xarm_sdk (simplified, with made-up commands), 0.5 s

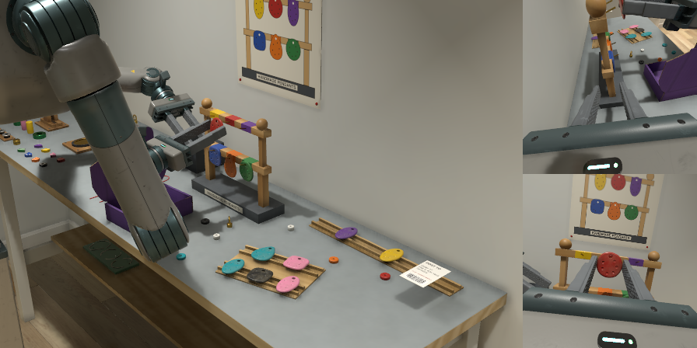R 522 48 225, 97 10 21, 11 -99 -1, 54. L 565 231 126, 10 -86 -50, -99 -12 0, 42. Base. Camera -295 -1435 826, 50 77 -40, 83 -55 -2
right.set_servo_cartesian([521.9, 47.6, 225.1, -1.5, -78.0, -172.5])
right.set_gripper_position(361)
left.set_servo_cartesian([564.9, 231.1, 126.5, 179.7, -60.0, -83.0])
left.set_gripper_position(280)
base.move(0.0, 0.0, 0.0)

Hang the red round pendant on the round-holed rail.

right.set_servo_cartesian([528.1, 47.7, 223.2, -0.9, -78.1, -173.0])
right.set_gripper_position(316)
left.set_servo_cartesian([564.6, 231.3, 126.6, 179.7, -60.0, -83.0])
base.move(0.1, -0.1, 0.0)
